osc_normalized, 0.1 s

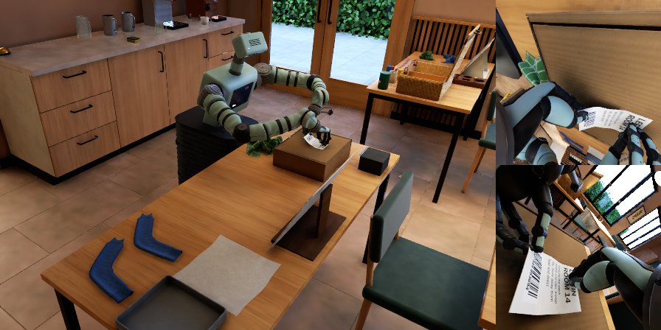R 663 -38 108, 9 14 -99, 53 83 17, 0, tips 12 36 104, 18 43 105, 3 43 105. L 579 -18 125, 52 -76 -39, 72 14 68, 0, tips 13 -35 104, 18 -41 105, 5 -43 104. Base. Camera 1295 -1673 968, -47 73 -50, 83 56 2

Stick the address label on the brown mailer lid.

[0.000, -0.003, -0.004, 0.000, 0.000, 0.000, 1.00, 0.006, 0.055, -0.029, -0.005, -0.035, -0.019, 0.003, -0.025, -0.014, 0.000, 0.000, 0.000, 0.000, 0.000, 0.000, 1.00, 0.000, 0.000, 0.000, 0.000, 0.000, 0.000, 0.000, 0.000, 0.000, 0.000, 0.000, 0.000]
